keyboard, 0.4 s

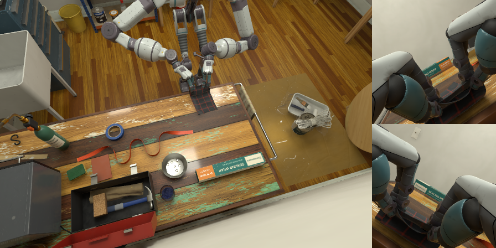R 47 1125 833, 36 82 -45, 38 -57 -73, 0, tips 19 48 154, 29 61 154, 6 63 155. L 134 1127 860, -7 82 -58, -6 57 82, 0, tips 21 -48 154, 31 -64 155, 5 -60 154. Base. Camera 1192, 0 90 44, 100 0 0

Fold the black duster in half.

R> d6 r11 s22 i10 j2 L> d6 r11 s23 i10 j3
